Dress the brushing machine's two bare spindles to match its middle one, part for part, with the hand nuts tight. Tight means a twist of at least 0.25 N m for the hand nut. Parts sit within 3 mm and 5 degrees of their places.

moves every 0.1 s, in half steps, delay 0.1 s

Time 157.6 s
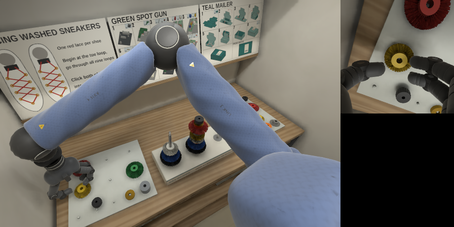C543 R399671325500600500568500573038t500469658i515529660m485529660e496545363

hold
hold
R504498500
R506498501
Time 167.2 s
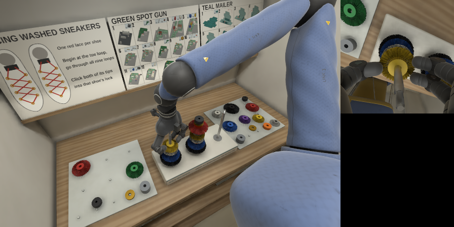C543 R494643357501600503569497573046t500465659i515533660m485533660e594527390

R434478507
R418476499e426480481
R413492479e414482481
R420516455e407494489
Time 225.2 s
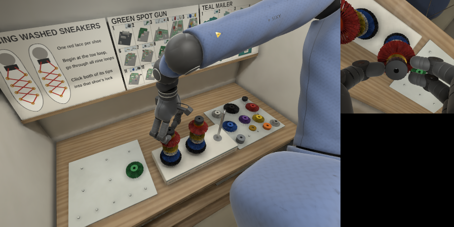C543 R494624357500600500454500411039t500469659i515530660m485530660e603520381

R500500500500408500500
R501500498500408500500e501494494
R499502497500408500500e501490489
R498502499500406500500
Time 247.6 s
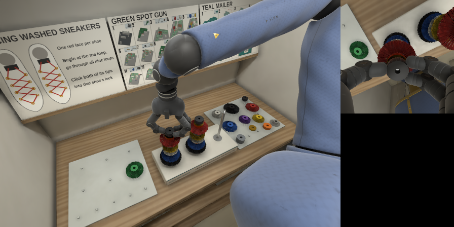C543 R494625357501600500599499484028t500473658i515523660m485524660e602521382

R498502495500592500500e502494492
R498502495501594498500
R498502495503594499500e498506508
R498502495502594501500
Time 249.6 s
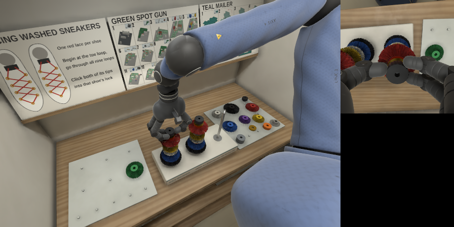C543 R495625355500600500403500474026t500474658i515518659m485526660e601526388

R495500509500538500500
R497500505500534500500
R497502505500534500500e497500501
R497502505500534500500
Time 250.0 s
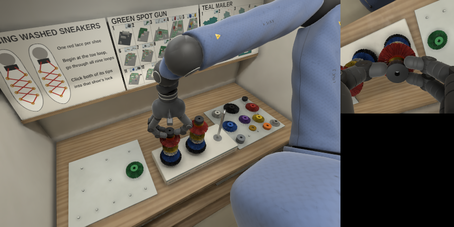C543 R495625356500600500400500502027t500473658i515520659m485525660e600527389

R497502505500538500500
R499502506501558498500
R501500507501582498500t500511495i500495498m500489496e498504503
R501500510500570500500
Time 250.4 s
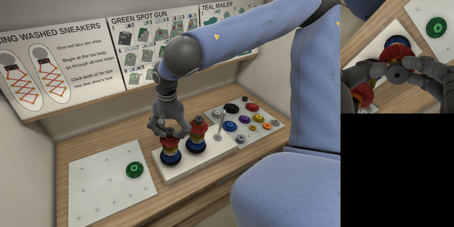C543 R494625355500600500407500537025t500474658i515516658m485526660e599528389

R503500511500534500500
hold
hold
R504500509t500507497i500498499m500491497e511494493
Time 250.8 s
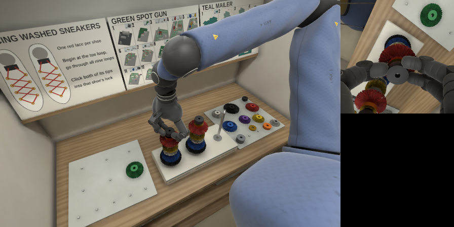C543 R494625355500600501418500557025t500474658i515516658m485527661e599528390

R504498509t500502499i500499499m500497499e516484484
R506498510500490500500t500499500i500501500m500501500e516478477
R506498510500474500500t500498500i500502500m500502500e513484482
R505500507497446501500t500497500i500503500m500504500e511490488
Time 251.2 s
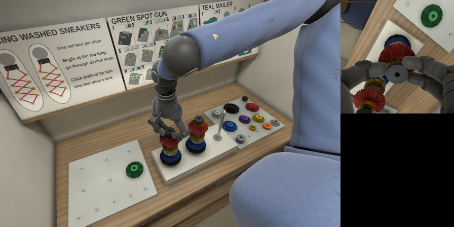C543 R494625356501600501415500553028t500472659i515517659m485528661e600524386

R503500506497420501500t500496500i500505500m500505500e511494493
R502500504499408502500t500495500i500511500m500503499
R502502501500404500500i500512500m500500499e505494491
R500500500500404500500t500499500i500509501
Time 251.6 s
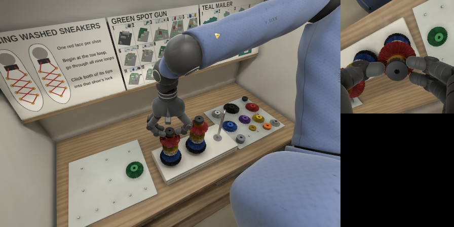C543 R495625357500600500400500497039t500468659i515526659m485532661e602523384

R498500499498406499500t500501500i500503501e501488489
R498500499498408499500t500502500i500499501
R499500497500408500500e501488489
R499502497499408502500
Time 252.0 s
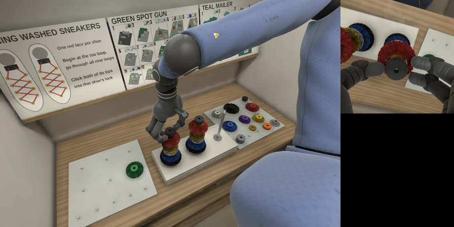C543 R494625357501600500426500432041t500468659i515531660m485531660e602521382

R501502498499408502500e500506504
R500500500500408500500
R498500499500408500500e499494493
R499500497500406500500
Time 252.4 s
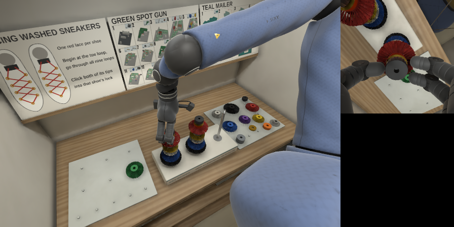C543 R494625357500600500487500401040t500468659i515530660m485531660e602521382

R501500498500406500500e501490489
R500500500500406500500
R498502499500408500500e502490488
R499502497500438500500
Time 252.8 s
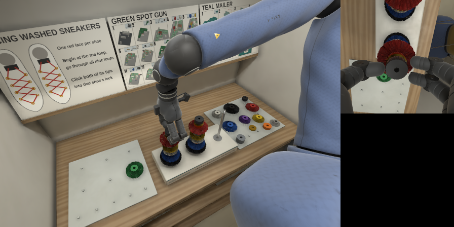C543 R494625357500600500555500416040t500468659i515530660m485531660e602519380

R499500497500476500500
hold
hold
R501502503t500502500i500497500m500497500
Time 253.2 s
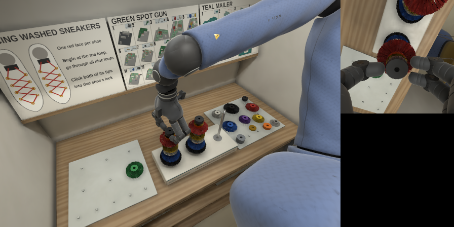C543 R494625357500600500570500429040t500468659i515530660m485531660e603518379

R502502504t500505500i500495500m500495500
Ri500495500m500495500
Rt500504500i500495500m500495500
Rt500498500i500495500m500495500
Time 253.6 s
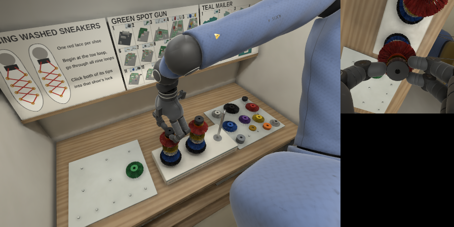C543 R495625357500600500570500428032t500471659i515526660m485526660e603518379

Ri500495500m500499500
Rt500501499i500499499m500498499
Rt500507497i500498498m500496498
R497502501500510500500t500508497i500497498m500495498
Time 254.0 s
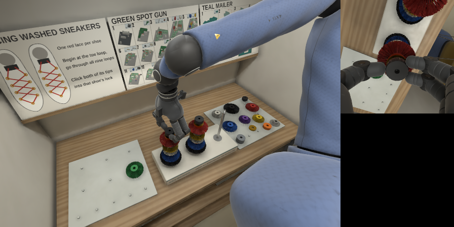C543 R495625357500600500570500428031t500470659i515523660m485525660e603518379

R500500500500524500500i500496498m500495498
R500500500500552500500t500507498i500494498m500493498e502504505
R498500499500580500500m500493497
R498500499500594500500e499508511
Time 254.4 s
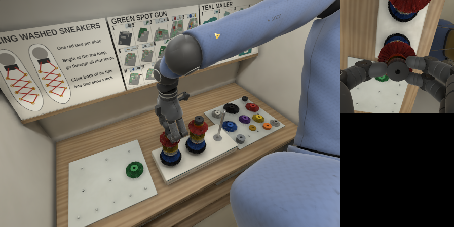C543 R495625358500600500547500412028t500473658i515523660m485524660e603519380

R500502500500596500500t500507497i500494497m500493497
R498502499501598498500t500508497i500492497m500491497e500506509
R498502499501598498500t500507497i500493497
R498502499503596499500t500508497i500492497e498508508
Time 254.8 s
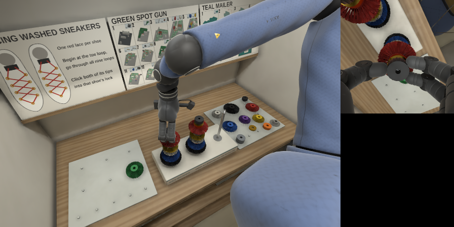C543 R495625357500600499477500403028t500473658i515523660m485524660e603521382

R497502501502596501500t500509496m500491496
R498500499501598498500e500506509
R500500500501598498500
R497500501501598498500e498506508
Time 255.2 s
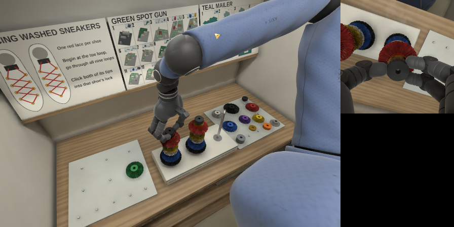C543 R495625357500600500419500442027t500474658i515522660m485524660e602523384

R496500502500598500500
R497500501500598500500e500508509
R499500502502598501500
R499500502501598498500e498508508
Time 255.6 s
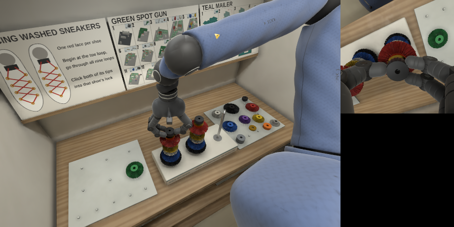C543 R495625357500600500401500510027t500473658i515522660m485523660e602525386

R499500502501594498500
R498500503500562500500
R501500503500524500500
R500500500500506500500
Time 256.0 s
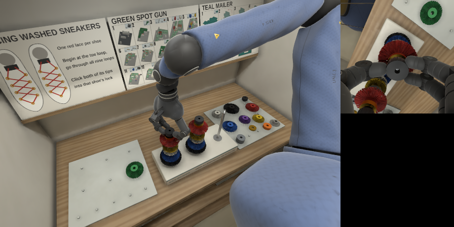C543 R495625357500600500420500559027t500473658i515522660m485522660e601527388

Re502494497
hold
hold
R499498502t500507497i500495497m500495498
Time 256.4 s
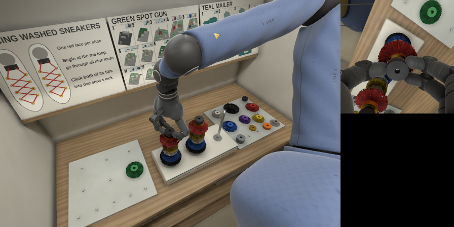C543 R495625357500600500420500560027t500473658i515522660m485523660e601526388

R499498502500500500500t500503499i500498499m500498499
R499498502500490500500t500499500i500501500m500501500
R500498500500474500500t500498500i500502500m500502500
R500498500500446500500t500497500i500503500m500504500e502494492
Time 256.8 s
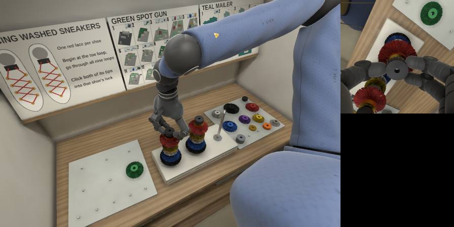C543 R495625357500600499417501555029t500471659i515523660m485523660e601526388

R500500500500420500500t500496500i500504500m500505500
R499500497499408502500t500496500i500506499m500505500e503490490
R499500497499406502500t500498499i500506499m500504500
R501500498500406500500t500501500i500503500e503490490
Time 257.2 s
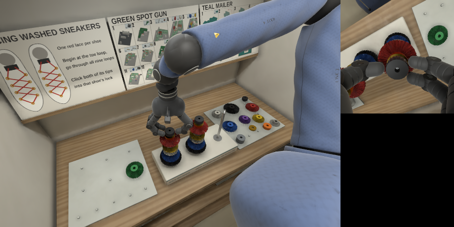C543 R495625357500600499400500499039t500467659i515528660m485528660e602525386

R500502500500406500500
R498500499500406500500e502490488
R500500500499406502500
R499500497499406502500e504490489
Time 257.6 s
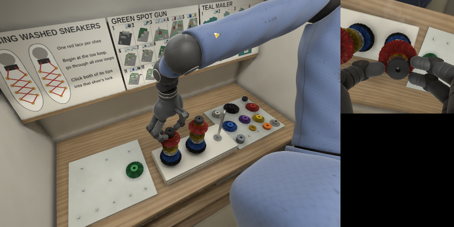C543 R495625358500600500425500434039t500468659i515530660m485530660e602523384

R501500498500406500500
R499500497500406500500e500488488
R498502499500406500500
R500502500500406500500e501490489
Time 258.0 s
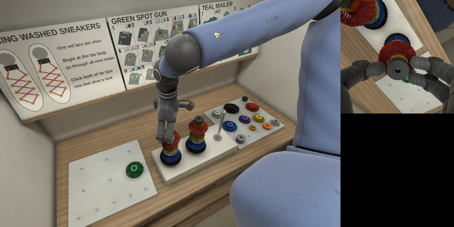C543 R495625357500600500487500401039t500468659i515530660m485530660e603521382

R501500498499406502500
R501500498499408502500e504490489
R500500500500412500500
R498500499500442500500
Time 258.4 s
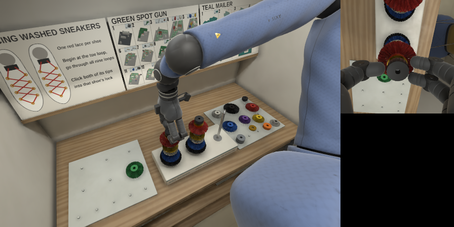C543 R495625358500600500554500416039t500468659i515530660m485530660e603519380

R499502497500478500500
hold
R498500499
Rt500505500i500497500m500497500
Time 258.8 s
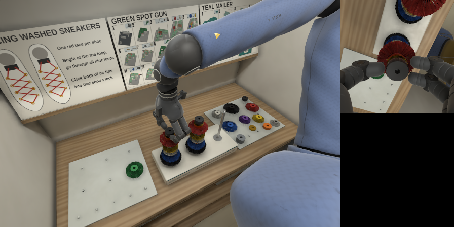C543 R495625357500600500568500427039t500468659i515530660m485530660e603519380

Rt500506500i500495500m500495500
R499502497i500495500
Rt500499500i500495500m500495500
Ri500495500m500500501
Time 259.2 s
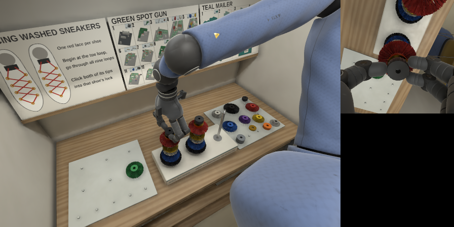C543 R494625357500600500568500426031t500472659i515526660m485526660e603519380

Rt500499499i500499500m500499500
Rt500505497i500498498m500497498
Rt500508496i500496497m500494497
Rt500504499i500498499m500497499
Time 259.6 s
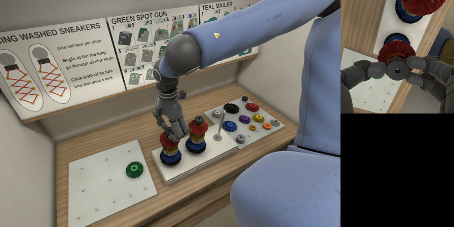C543 R495625357500600500568500426030t500472658i515524660m485525660e603519380

R501500498500508500500t500504499i500497499m500497499
R501500498500520500500t500505499m500496499e502498497
R498500499502550501500t500506498i500496499
R499500497502578501500t500507497i500495498m500494498
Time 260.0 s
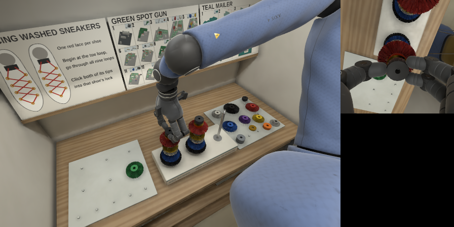C543 R495625357500600500559500419029t500473658i515523659m485524660e603519380

R501500498500592500500t500507497i500494498m500494498e500508509
R500502500501596498500
R498500499501586498500t500509496i500492497m500492497e496506507
R498500499500562500500t500509496m500492497
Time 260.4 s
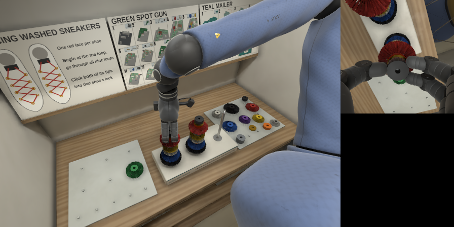C543 R495625357500600500495500400028t500473658i515523660m485524660e603520382

R498500499500542500500
R498502499500534500500
R498502499502532501500e500500500
R498502499502534501500
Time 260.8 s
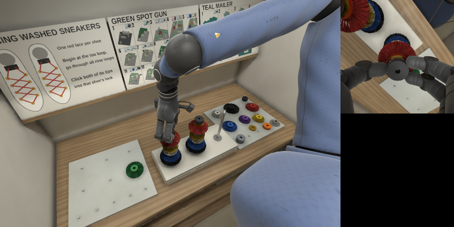C543 R495625357500600499464499407028t500473658i515523660m485525660e603522383

R496502500501534498500
R495500502501544498500
R494500503503570499500e495502504
R493500505502590501500
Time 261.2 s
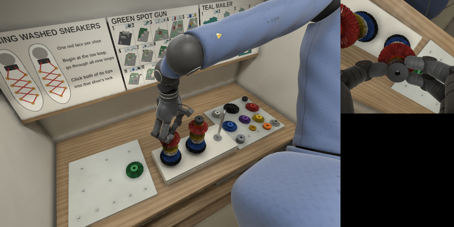C543 R496625357500600500438500421028t500473658i515521660m485526660e603522384

R494502503501598498500e494506506
R496502502501598498500
R498502499501598498500i500492496m500494497e494506506
R498502499501598498500i500491496m500495498
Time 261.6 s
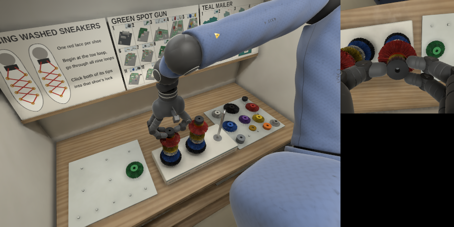C543 R495625357500600500402500481028t500473658i515524660m485523660e602524386

R499502497501596498500e496504507
R498500496503596499500i500490496
R499500497503586499500
R497502498500550500500e496502502
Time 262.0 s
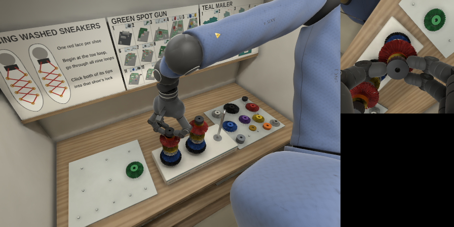C543 R495625357500600500413500550028t500473658i515524660m485523660e601526387

hold
hold
R498500499t500509496i500492496
R498498499501498498500t500504498i500496498m500498499
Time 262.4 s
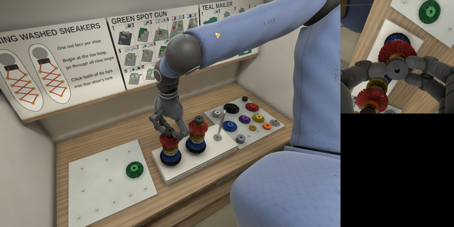C543 R495625357499600500421500561028t500473658i515523660m485523660e602526388

R498498499501488498500t500499500i500501500m500501500
R498498499500474500500t500498500i500502500m500502500
R498500499500446500500t500497500i500503500m500503500
R500500500498420499500t500496500i500504500m500504500e500492491
